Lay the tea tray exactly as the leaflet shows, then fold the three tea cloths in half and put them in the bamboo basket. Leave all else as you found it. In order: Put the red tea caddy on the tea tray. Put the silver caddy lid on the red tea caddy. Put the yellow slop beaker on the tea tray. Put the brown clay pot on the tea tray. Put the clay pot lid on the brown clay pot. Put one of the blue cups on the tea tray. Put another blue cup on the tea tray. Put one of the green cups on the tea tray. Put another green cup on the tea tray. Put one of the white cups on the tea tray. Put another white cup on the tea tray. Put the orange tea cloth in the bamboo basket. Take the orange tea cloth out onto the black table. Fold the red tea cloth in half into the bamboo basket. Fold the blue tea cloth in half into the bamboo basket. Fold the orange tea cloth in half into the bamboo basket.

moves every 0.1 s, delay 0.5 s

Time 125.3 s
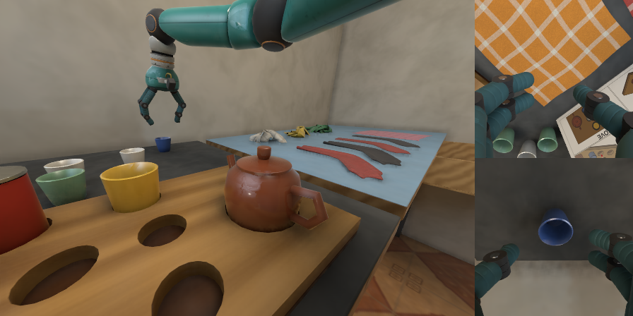C517 R443507384481596522424499435068t500457646i512541647m488542646e519461336 L397490255499600501401499516038t500528646i512473647m488473647e377443183 E465517

hold
R498504501
R496508503
R495511504500500499500
R494513504501500499500
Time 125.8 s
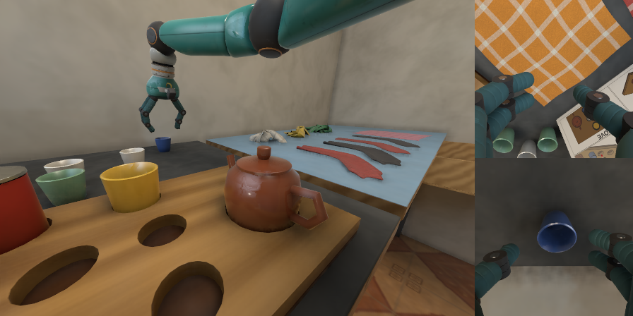C517 R442511385480596522424499435068t500457646i512541647m488542646e518463335 L397490255499600501401499516038t500528646i512473647m488473647e377443183 E465517

R495514504
R497515503
R498514502
R498511502
R499508501
R499506500
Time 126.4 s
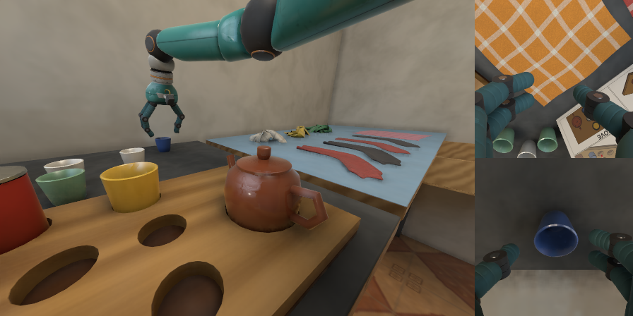C517 R440516387481596522424501435068t500457646i512541647m488542646e513465333 L397490255499600501401499516038t500528646i512473647m488473647e377443183 E465517

R499503500
hold
hold
Rt500504500i500496500m500496500
Rt500505500i500495500m500495500
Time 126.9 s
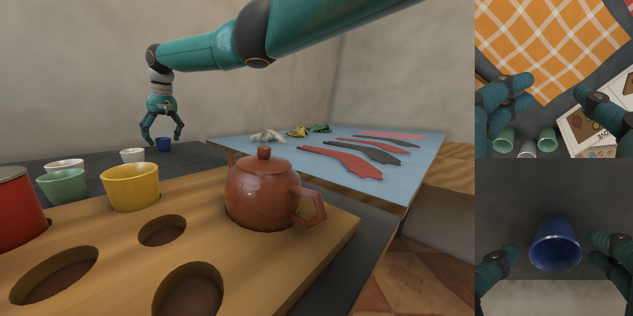C517 R439522388481596522424501435068t500457646i512541647m488542646e511468332 L397490255499600501401499516038t500528646i512473647m488473647e377443183 E465517

Rt500505500i500495500m500495500
Rt500505500i500495500m500495500
Rt500505500i500495500m500495500
Rt500505500i500495500m500495500
Rt500505500i500495500m500495500
Rt500505500i500495500m500495500
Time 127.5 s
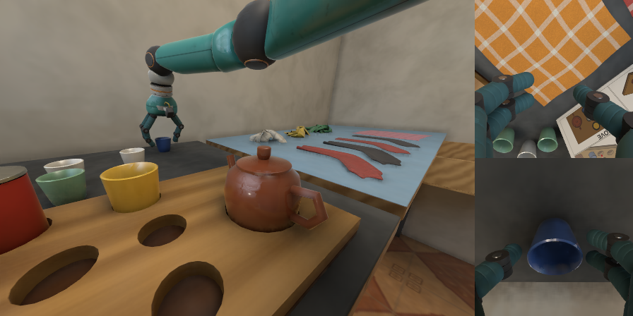C517 R439523388481596523424501435060t500461646i512538647m488538646e511468332 L397490255499600501401499516038t500528646i512473647m488473647e377443183 E465517

Rt500506500i500495500m500495500
Rt500506500i500495500m500495500
Rt500501500i500495500m500501500
Ri500495500m500500499
Rt500505498i500497499m500496499
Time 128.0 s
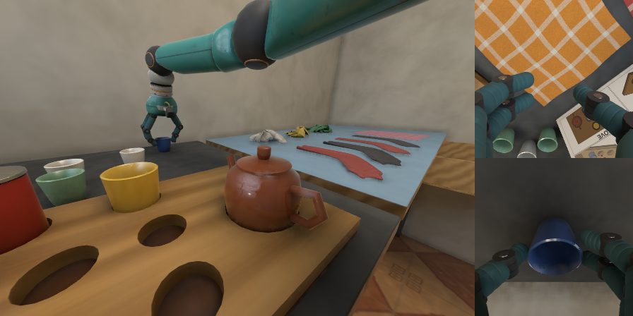C517 R439523388481596523424501435046t500468646i512531647m488532647e511468332 L397490255499600501401499516038t500528646i512473647m488473647e377443183 E465517

Rt500511497i500495498m500493498
Rt500514496i500493498m500491499
Ri500492498
Rm500490498
R500500500
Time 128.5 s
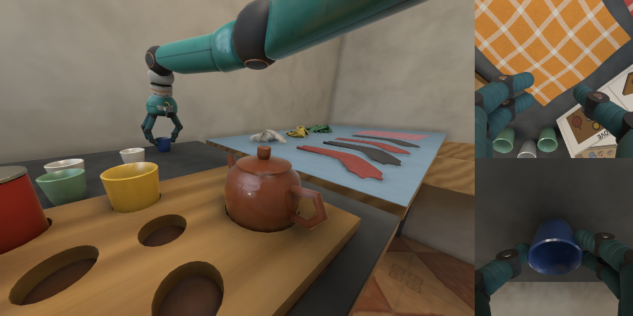C517 R439523388481596523424501435042t500470646i512527647m488531646e511468332 L397490255499600501401499516038t500528646i512473647m488473647e377443183 E465517

hold
hold
R501496499
R502491497
R504486496e509490506
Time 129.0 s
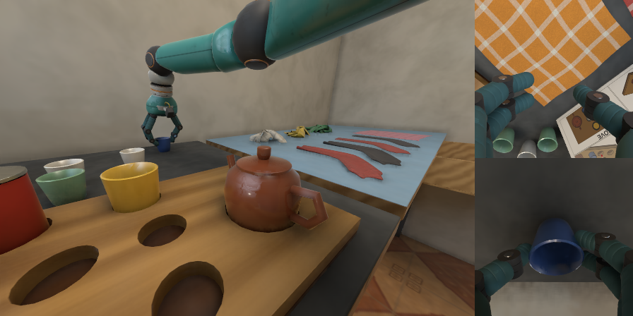C517 R439523388481596523424501435040t500472645i512527647m488530646e511468332 L397490255499600501401499516038t500528646i512473647m488473647e377443183 E465517

R506484493
R511485487500498500500
R516489480499496500500
R521495475499495500500
R525498471500494500500
R527499469500494500500
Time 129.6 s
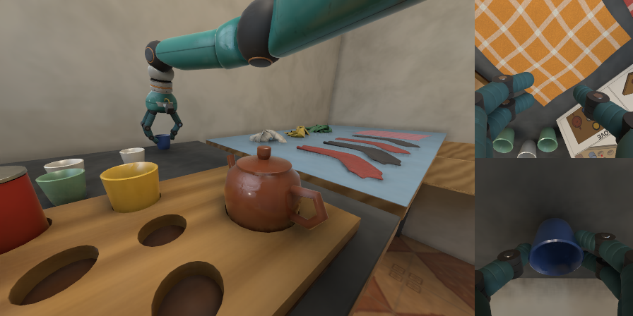C517 R440518386481596523424501435040t500472645i512527646m488530646e515465334 L397490255499600501401499516038t500528646i512473647m488473647e377443183 E465517

R526499469499493500500
R524499470499493500500e532496504
R523500472499494500500
R521500476499495500500
R518500479499495500500
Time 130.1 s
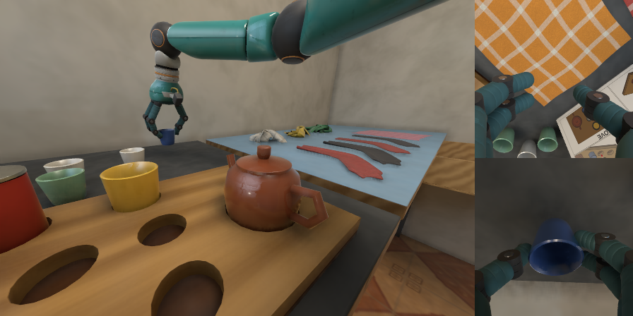C517 R451514373479595522430501429040t500472645i512527646m488530646e536464341 L397490255499600501401499516038t500528646i512473647m488473647e377443183 E465517

R516500481499496499500
R514500483499497499500
R511500486500497500500
R509499489500497500500
R507499492
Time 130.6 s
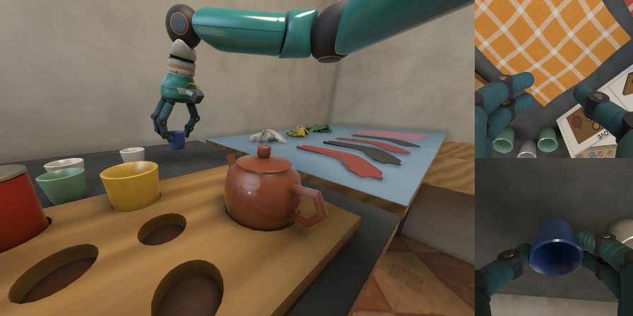C517 R463514358476595518439500421040t500472645i512527646m488530646e552463342 L397490255499600501401499516038t500528646i512473647m488473647e377443183 E465517

R505500495499499500500
hold
R500500499
hold
hold
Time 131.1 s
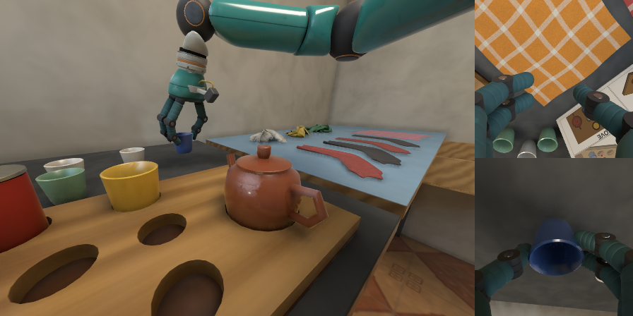C517 R470514350476596517443500418040t500472645i512527646m488530646e559462341 L397490255499600501401499516038t500528646i512473647m488473647e377443183 E465517

R500499500 L500499500
R500494500501500500500e500498499 L500494500e499499500
R500485500e500496498 L500486500501500501500e499495501
R500477500501500501500e500491496 L500479499e500489500
R500472500e500487495 L501473499e501485501
R500469500e499484494 L501470500501500500500e502483501
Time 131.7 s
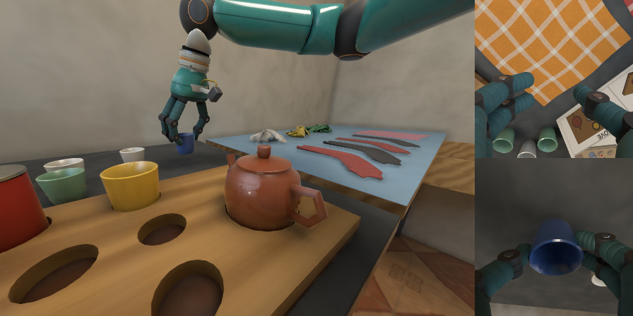C517 R471514349476596516444499417040t500472645i512527646m488530646e559462341 L397490255499600501401499516038t500528646i512473647m488473647e377443183 E465517

R500473501501500500500t500511498e499482493 L500473500e503482500
R500476500e500480492 L500477499500500501500e504480499
R500478499e500481491 L500479499e505480499
R500479500e500482490 L500479500500500500500e505482499
R500481500e499484489 L500481500e506484499
